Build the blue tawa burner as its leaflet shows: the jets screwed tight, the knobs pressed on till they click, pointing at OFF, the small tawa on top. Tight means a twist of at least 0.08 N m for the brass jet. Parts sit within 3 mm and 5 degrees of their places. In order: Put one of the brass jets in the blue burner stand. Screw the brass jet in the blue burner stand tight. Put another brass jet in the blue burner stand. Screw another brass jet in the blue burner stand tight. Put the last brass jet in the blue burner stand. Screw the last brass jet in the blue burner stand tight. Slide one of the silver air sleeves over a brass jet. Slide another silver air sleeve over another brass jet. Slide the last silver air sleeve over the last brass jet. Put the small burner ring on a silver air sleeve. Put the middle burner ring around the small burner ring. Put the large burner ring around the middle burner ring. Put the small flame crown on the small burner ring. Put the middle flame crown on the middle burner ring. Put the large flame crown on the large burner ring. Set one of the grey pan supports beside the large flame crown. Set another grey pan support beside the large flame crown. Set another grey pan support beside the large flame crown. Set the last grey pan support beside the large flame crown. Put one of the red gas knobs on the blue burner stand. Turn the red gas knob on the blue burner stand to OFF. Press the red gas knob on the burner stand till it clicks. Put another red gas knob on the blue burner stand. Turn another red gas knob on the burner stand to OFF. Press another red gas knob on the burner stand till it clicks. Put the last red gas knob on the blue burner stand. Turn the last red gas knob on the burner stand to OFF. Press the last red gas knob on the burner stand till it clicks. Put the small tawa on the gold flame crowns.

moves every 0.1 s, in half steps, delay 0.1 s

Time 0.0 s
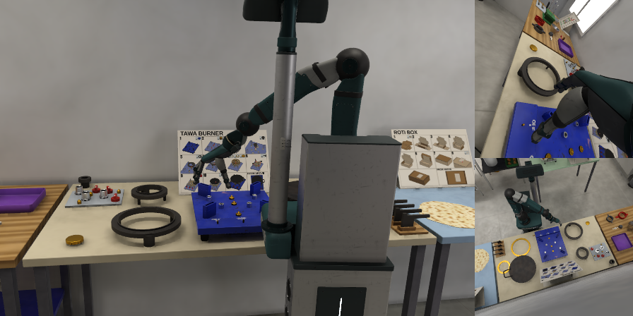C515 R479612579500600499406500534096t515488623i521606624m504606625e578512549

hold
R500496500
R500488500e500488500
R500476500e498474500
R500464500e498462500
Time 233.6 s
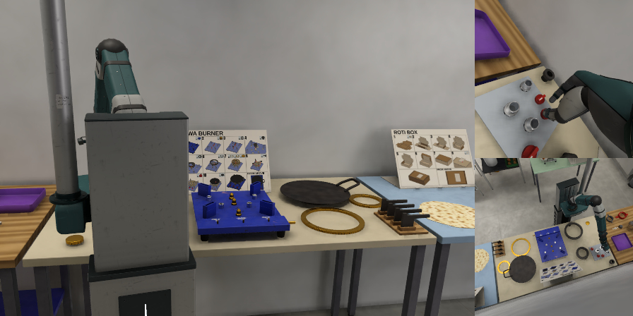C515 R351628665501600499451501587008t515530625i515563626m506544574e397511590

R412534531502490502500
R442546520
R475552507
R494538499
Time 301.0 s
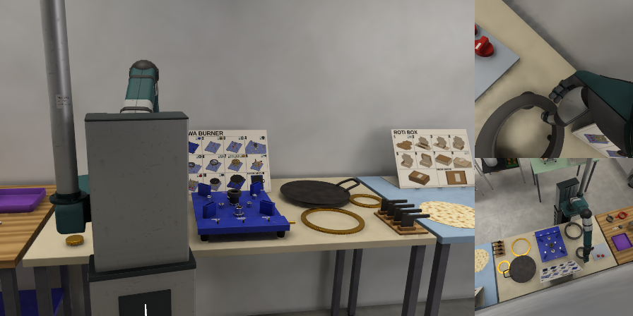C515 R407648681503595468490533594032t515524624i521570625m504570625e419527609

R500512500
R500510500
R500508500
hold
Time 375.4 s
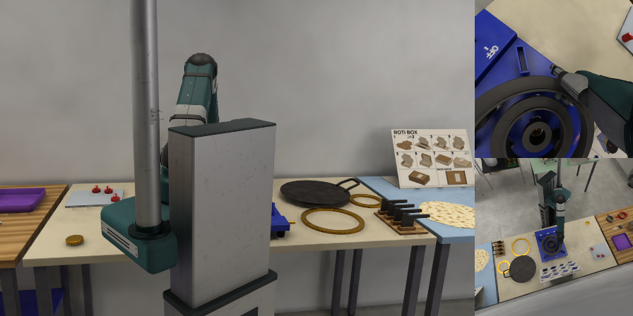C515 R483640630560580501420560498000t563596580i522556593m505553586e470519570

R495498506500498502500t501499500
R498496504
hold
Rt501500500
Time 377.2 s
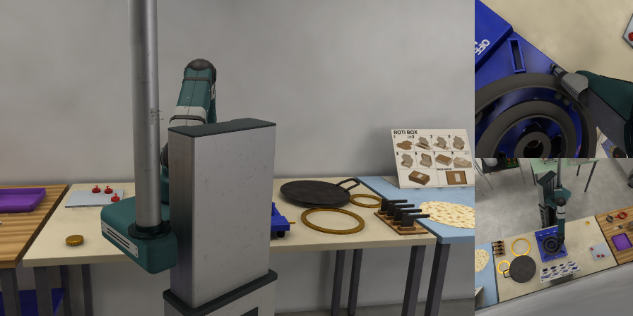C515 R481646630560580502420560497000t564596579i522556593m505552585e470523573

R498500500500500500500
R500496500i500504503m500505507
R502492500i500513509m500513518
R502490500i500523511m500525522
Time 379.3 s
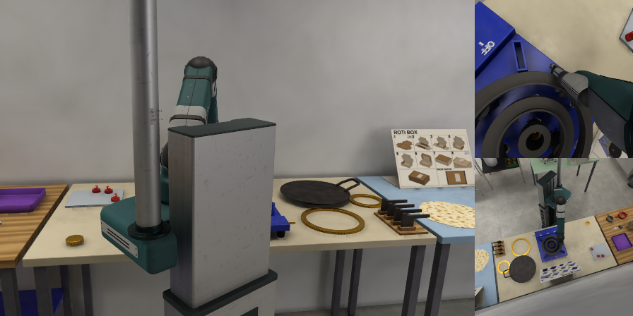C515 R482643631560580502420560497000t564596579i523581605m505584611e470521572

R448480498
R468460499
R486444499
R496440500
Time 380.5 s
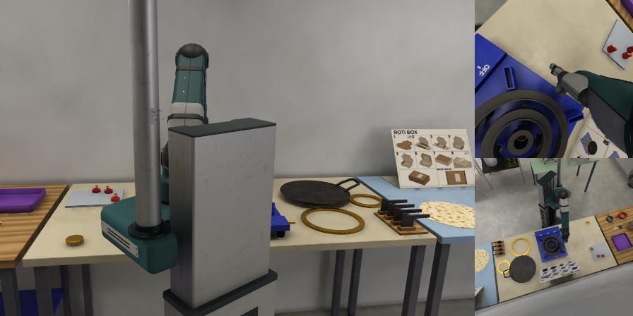C515 R469625628560580503420560501000t564596580i523581605m505584611e463509562

R419494447514516503500
R411512444515518506500
R412516442515518508500
R412518442513518509500
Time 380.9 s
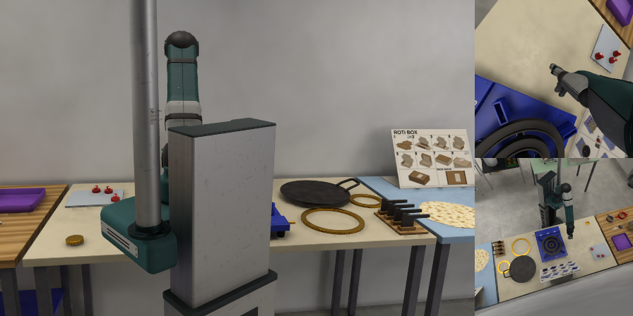C515 R451626616558582504419556518000t564596580i523581605m505584611e456502553

R412518442513516511500
R410516442513514511500
R410516440513514513500
R410516440510514515500
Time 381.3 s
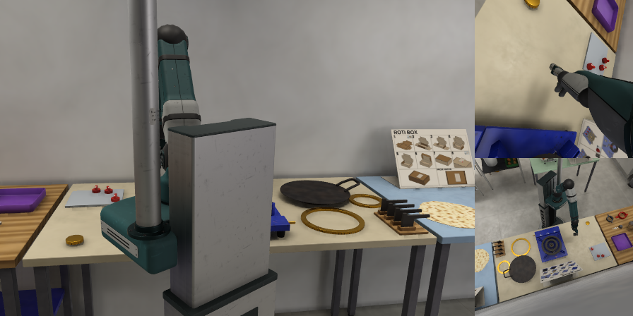C515 R435629606552585506418548531000t564596580i523581605m505584611e451500548

R408518442508514517500
R408516442508512519500
R408516440508512521500
R408516440506512523500
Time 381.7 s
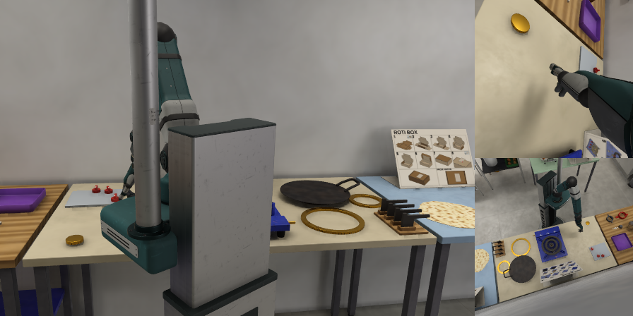C515 R416633594541591507416535542000t564596580i523581605m505584611e444499543

R408518440504510523500
R408518440501510524500
R410518440499510524500
R410518438499510526500
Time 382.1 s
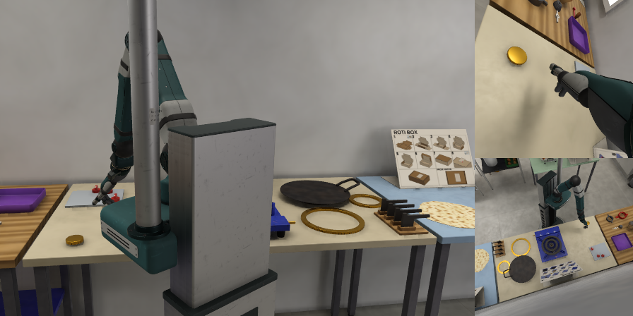C515 R394637581524597506415518550000t564596580i523581605m505584611e433500539

R410518438497510528500
R412518442495510526500
R417518447493510525500
R438522457494506519500
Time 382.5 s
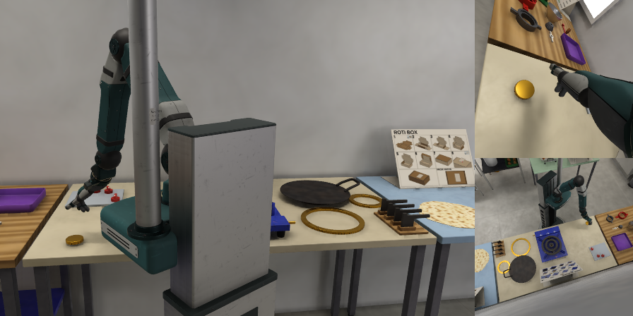C515 R376641569506600502417504556000t564596580i523581605m505584611e423505536

R459524469497504512500
R479516486497502506500
hold
R498502498500500502500
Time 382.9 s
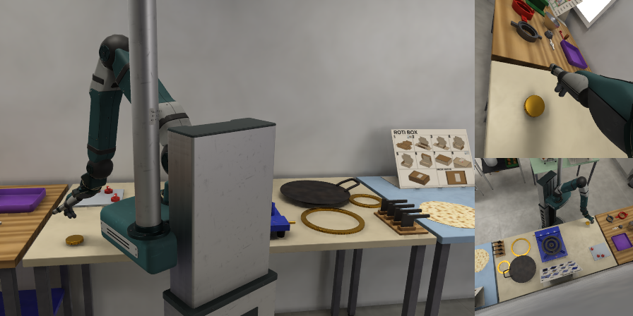C515 R370644565501600500418501558000t564596580i523581605m505584611e418508536

R498500498
hold
hold
Rt507491506i500502506m500501501
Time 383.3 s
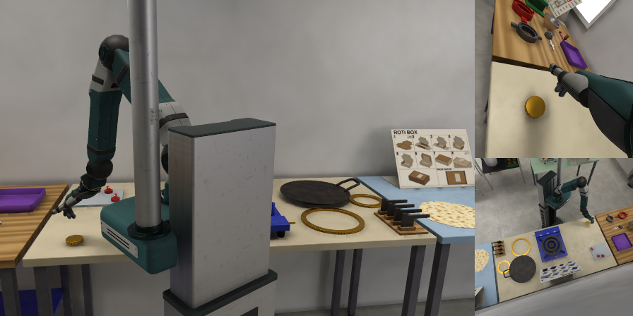C515 R370644565500600500418500558000t564596580i523581605m505584611e418508536

Rt512462524i500510516m500505506
Rt495432540i501524517m501512511
Rt457412538i501521512m501517512
Rt443427521i501511504m501515508
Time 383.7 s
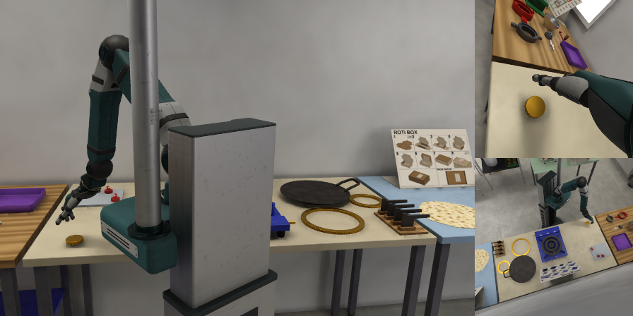C515 R370644565500600500418500558034t571548611i523600623m505594620e418508536

Rt454457504m501509503
Rt478480497i500500501
Rt492492497
hold
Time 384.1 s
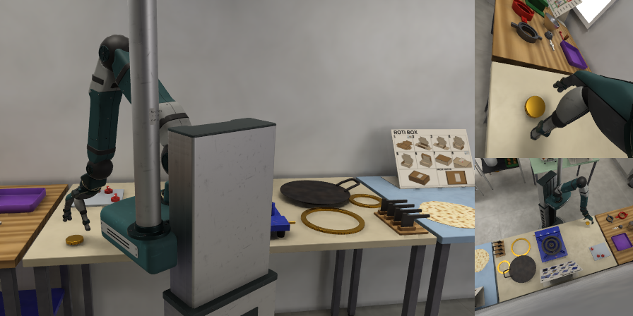C515 R370644565500600500418500558096t517489624i524606624m507606625e418508536

Rt498505501i500496501m500495500
Rt499514502i500488501m500487501
Rt500515501m500487500
Ri500493499m500495500
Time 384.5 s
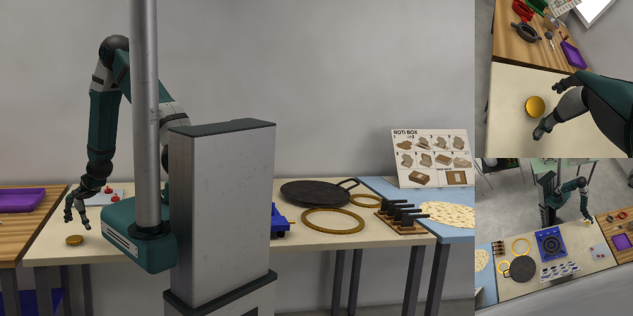C515 R370644565500600500418500558086t515495624i523595627m507597626e418508536

Rt500505500i500500499m500496500
Rt500498500i500502500m500499500
Rt500504500i500494500m500491499
Rt500499499i500501500m500499500
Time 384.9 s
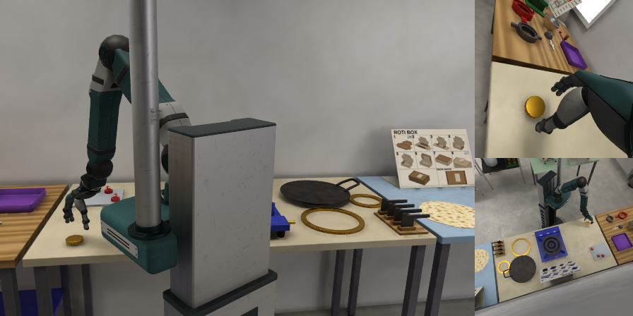C515 R370644565500600500418500558074t515502626i523592626m506591625e418508536

Rt501513500i500494501m500494500
Rt500495498i500501499m500503500
Rt500501500i500497500m500498500
Rt499494499i500502499m500503500
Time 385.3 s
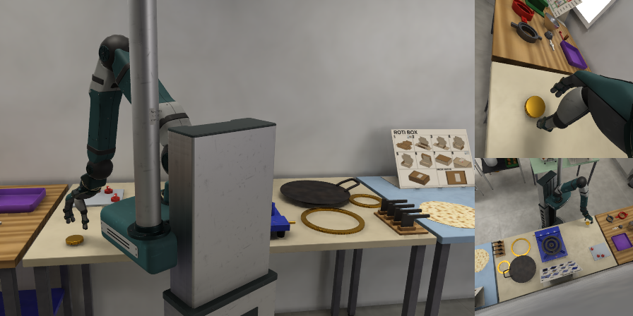C515 R370644565500600500418500558067t515506625i523589626m506589625e418508536

R500504500
R490524497500498500500
R479548494500496500500
R481554494500496500500
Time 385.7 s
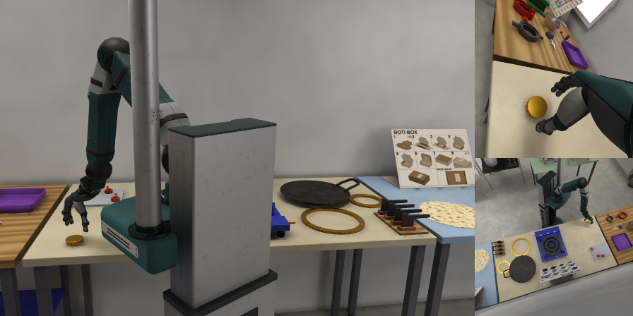C515 R368649565500600500417500556072t515503625i524590625m507590625e414512538

R488546497
R496534498
R500524500
R500514500
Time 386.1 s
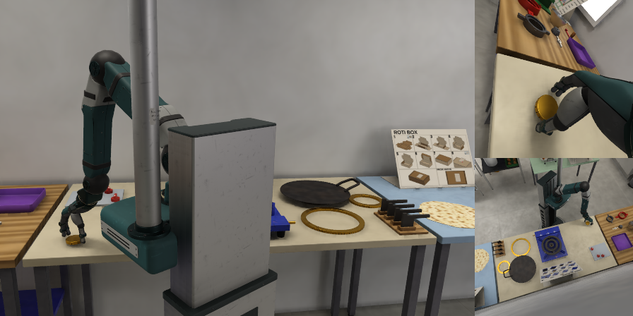C515 R367657564500600500417500556072t515503625i524590625m507590625e410518540

R500504500
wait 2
Rt500504500i500495500m500495500
hold
Rt500504500i500494500m500495500
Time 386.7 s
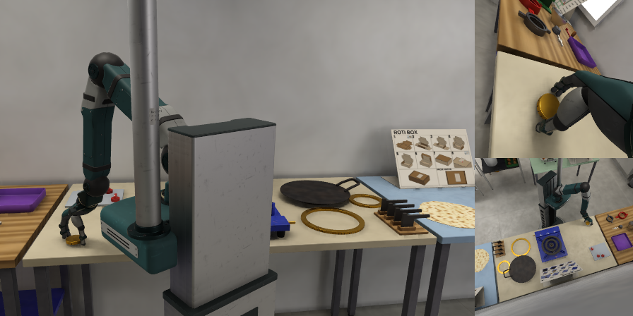C515 R367658564500600500417500556071t515504624i523589625m506589625e409519540

Rt500504500i500495500m500495500
Rt500504500i500495500m500495500
Rt500504500i500495500m500495500
Rt500504500i500495500m500495500
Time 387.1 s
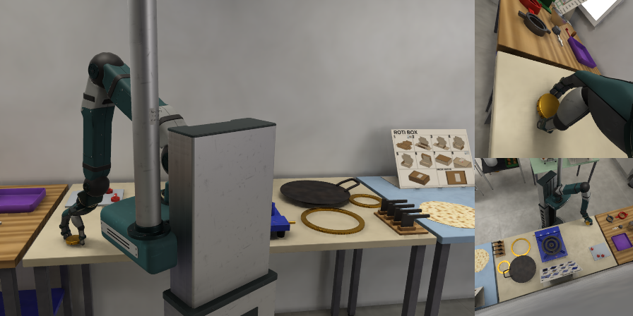C515 R367658564500600500417500556059t515509625i523582625m506582625e409519540

Rt500504500i500495500m500495500
Rt500504500i501500500m500495500
Rt500502500i500499500m500499500
Rt501509499i500497500m500497499
Rt501515498i499493499m500494498
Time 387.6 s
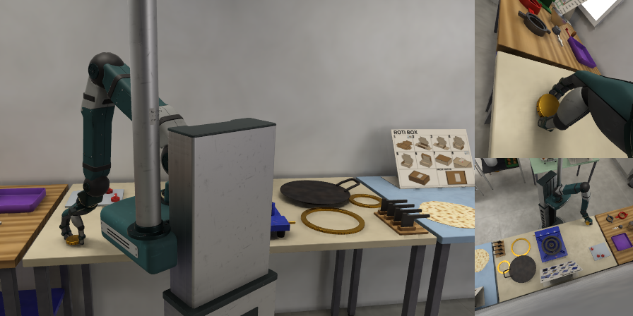C515 R367658564500600500417500556051t515512624i524578625m506578625e409519540

Rt501516498i499493499m500493498
Rt501517498i499490499m500491498
R500500500
hold
Rt500517498i499491499
R502496500
R504460502
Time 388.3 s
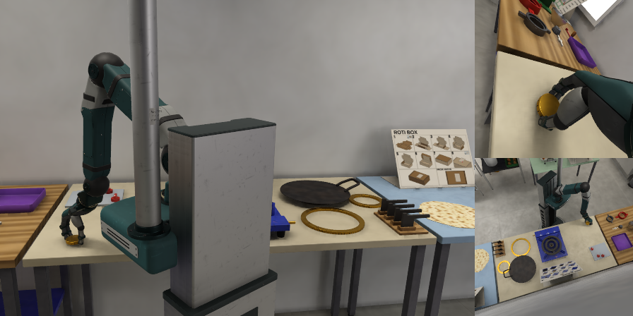C515 R367658564500600500417500556049t515513624i524577625m506577625e409519540

R510420505500502500500
R536416518500510500500
R565438535500516500500
R583464547500522500500
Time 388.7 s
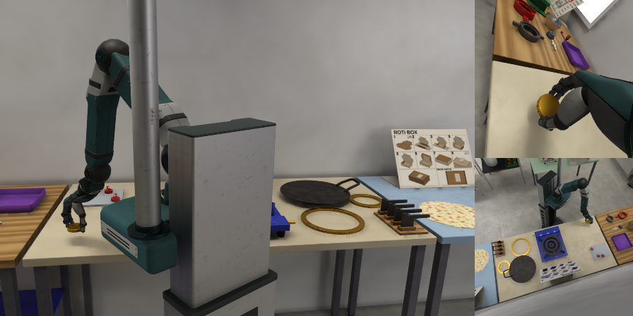C515 R372644567500600500420499560049t515513624i524577625m506577625e421506537

R593478552500526498500
R597484553500526498500
R597486555500528498500
R597486555500528500500
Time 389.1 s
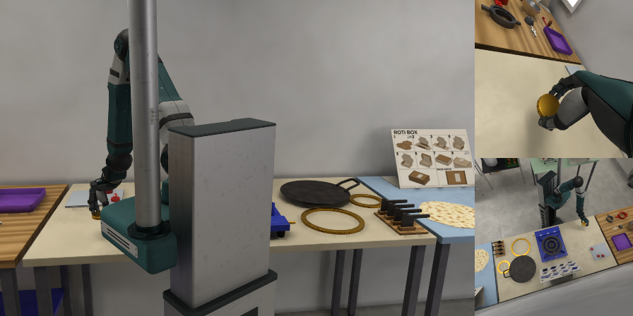C515 R388640576500600500430500571049t515513624i524577625m506577625e429503540

R597486557500530500500
R599486557500530498500
R601486555500530498500
R601484555500530498500
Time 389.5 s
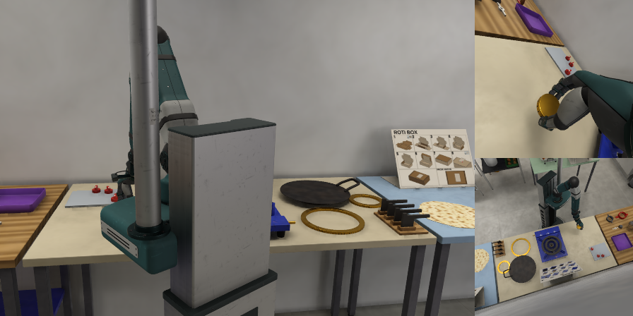C515 R411636588500600500449500586049t515513624i524577625m506577625e443499543

R601486555500530498500
R601486555502530498500
R601486555502530500500
R601484555500530498500
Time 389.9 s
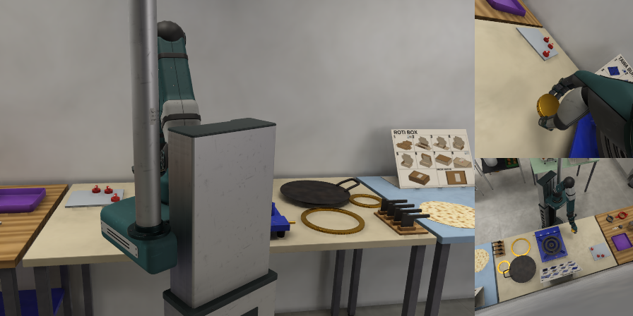C515 R428634597500600500467500594049t515513624i524577625m506577625e451497545

R601484555500528498500
R603484555500528498500
R603486555502526498500
R601486553502526498500
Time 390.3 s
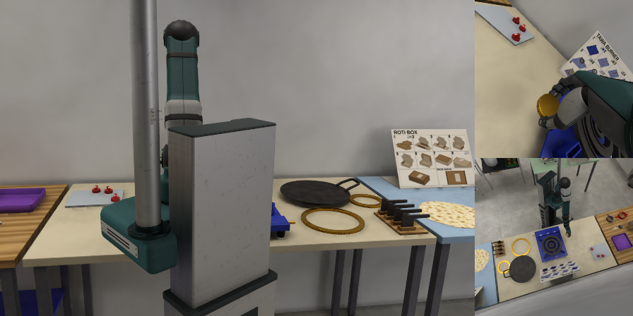C515 R448630608499600499488500599049t515513624i524577626m506577625e460497546

R601484553500524498500
R603484553500524498500
R601486553500522500500
R601486551500522500500
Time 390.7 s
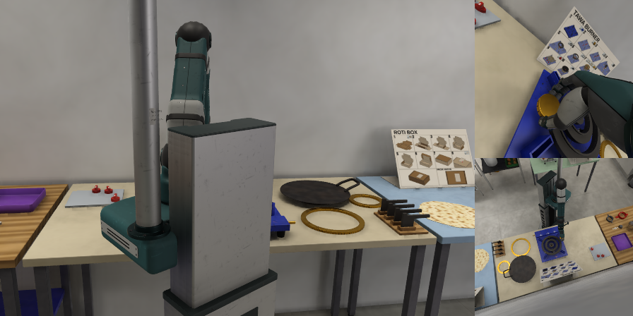C515 R468627619500600500506500600049t515513624i524577626m506577625e468498548

R601484551500520498500
R597488551502518498500
R591494548502516498500t502517498
R569508533500512500500
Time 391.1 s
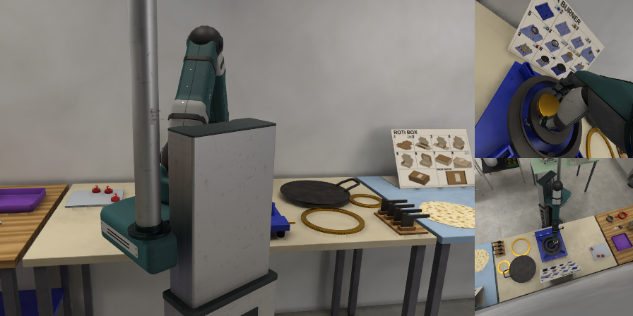C515 R491625631500600500522500598049t515513624i524577626m506577625e478501552

R540524518500506500500
R519522506
hold
R502498498502500500500
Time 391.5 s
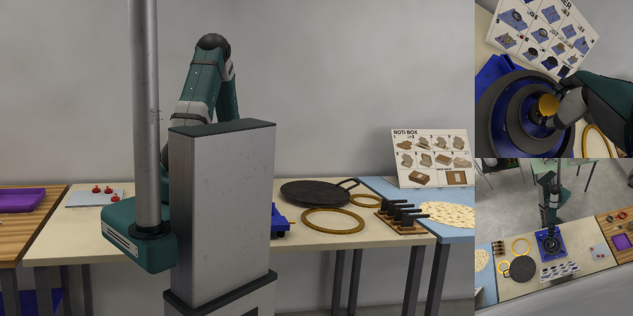C515 R498628635500600499526501597049t515513624i524577626m506577625e481505555

R500498500
R500500500
R502508500500500500500
R502516498
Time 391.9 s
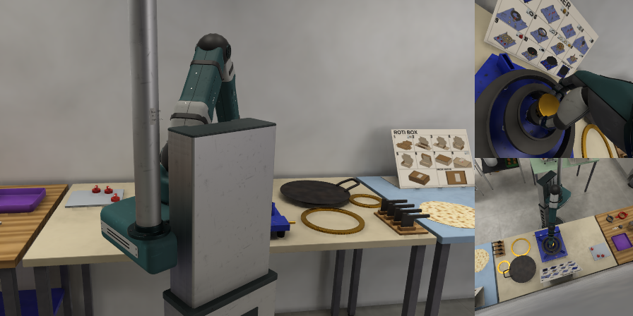C515 R498628635500600500526500597049t515513624i524577626m506577625e481505555

R502520498
R500520498
R500512500
R500504500
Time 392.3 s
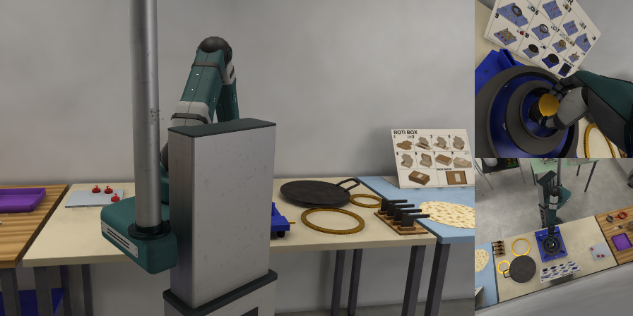C515 R498633635500600500526500596049t515513624i524577626m506577625e481507558

hold
hold
hold
R500502500
R500506498
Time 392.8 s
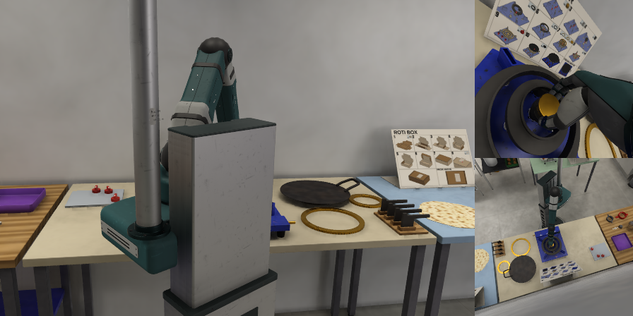C515 R498633635500600500526500596049t515513624i524577626m506577625e481507558

R500508498
R500508500
R500508500
R500508500
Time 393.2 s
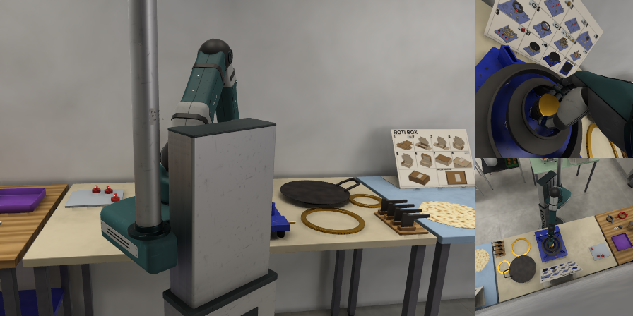C515 R498635634500600500526500596049t515513624i524577626m506577625e482508559

R500506500
R500506500
hold
R500498500
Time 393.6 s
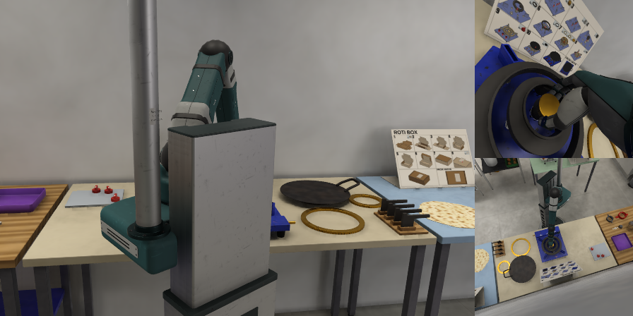C515 R498636634500600500526500596049t515513624i524577625m506577625e482509560

hold
R500500500
Rt500517498
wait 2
Rt500512499i499494499m500495499
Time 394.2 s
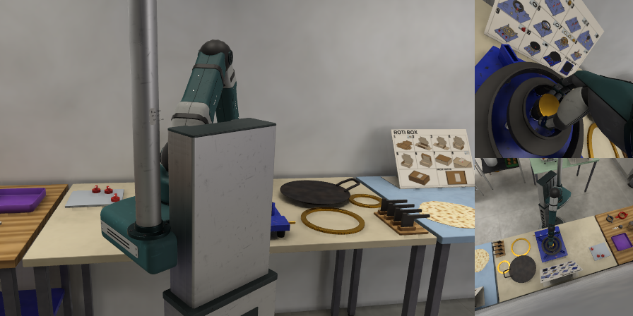C515 R498636634500600500526500596049t515513624i524577625m506577625e482509560

Rt500503500i500498500m500498500
Rt500499500i500501500m500501500
Rt500497500i500504500m500503500
Rt500495500i500507500m500506500
Rt500488500i500514500m500514500
Rt500493500i500510500m500511500
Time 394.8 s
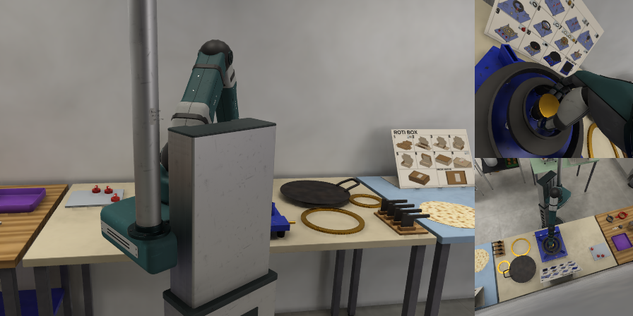C515 R498636634500600500526500596064t515506625i524586626m506585626e482509560

Rm500506500
R500494500m500504500
R500470502m500504500
R500444502
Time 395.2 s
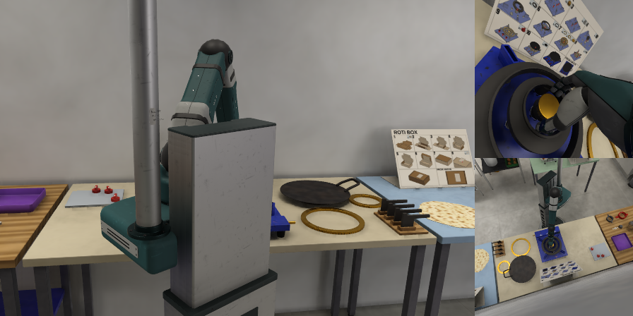C515 R498634634500600500526500596072t515503625i524590626m507590625e482508559

R500430498m500501500
R500436498m500499500
R500462500
hold
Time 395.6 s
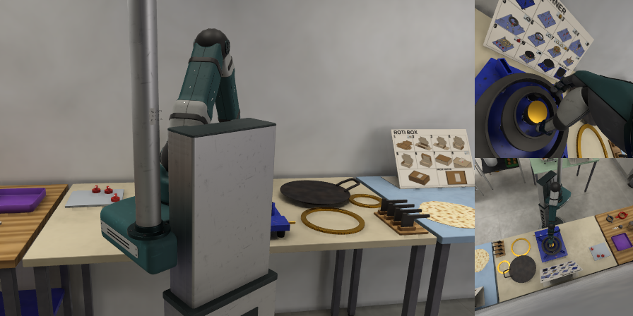C515 R498621634500600500526500596074t515502625i524591626m507591625e480502551

hold
hold
B500500501
B500500505
B500500514
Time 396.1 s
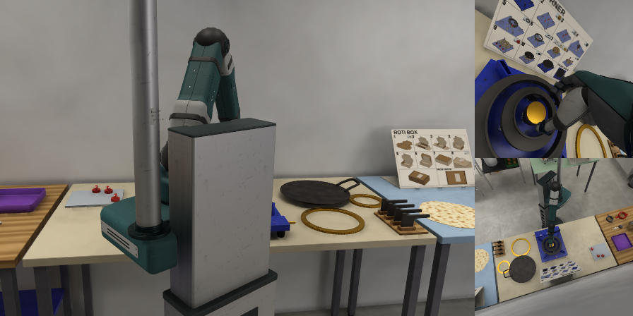C515 R498621634500600500526500597073t515502625i524591626m507591625e479501551

B500500525
R498500500 B500500535
B500500543
B500500550
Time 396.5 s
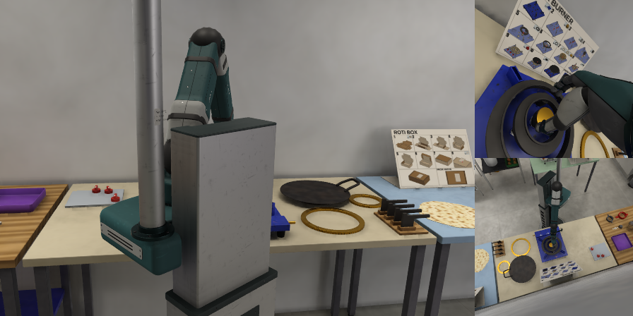C515 R489621636500600500520500598073t515502625i524591626m507591625e475501551

B500500558
B500500565
R498498500 B500500571
B500500575
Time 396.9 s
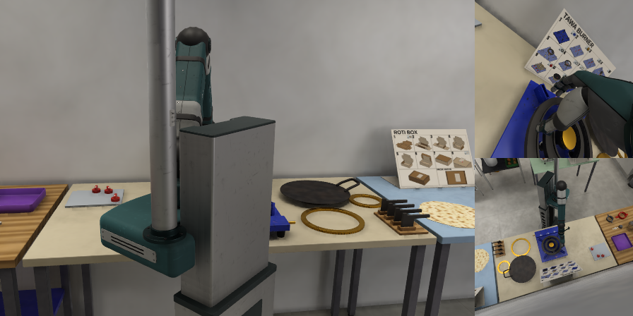C515 R460621635500600500500500600073t515502625i524591626m507591625e462501549

B500500578
B500500580
B500500581
B500500583
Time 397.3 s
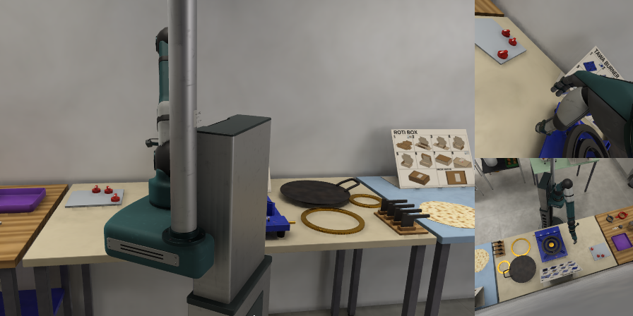C515 R431621629500600500480500598073t515502625i524591626m507591625e452501546

B500500581
B500500578
B500500575
B500500570
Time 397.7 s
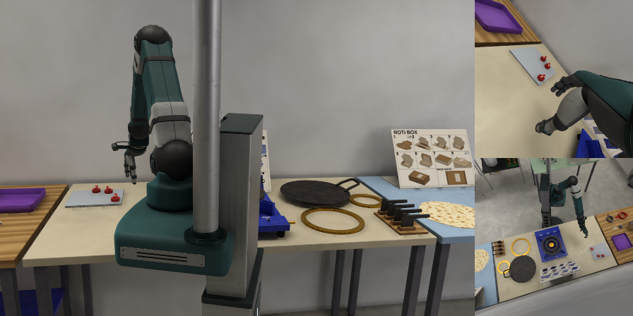C515 R399621614500600500457500590073t515502625i524591626m507591625e440501538

B500500564
B500500558
B500500550
R500500500 B500500541
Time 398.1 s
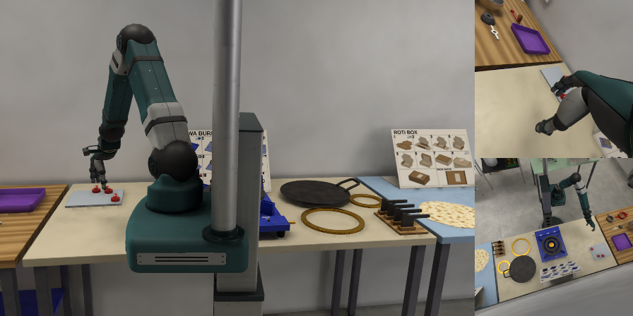C515 R377621597500600500440500580073t515502625i524591626m507591625e431501530

B500500533
B500500524
R500500500 B500500514
R502500502 B499500505
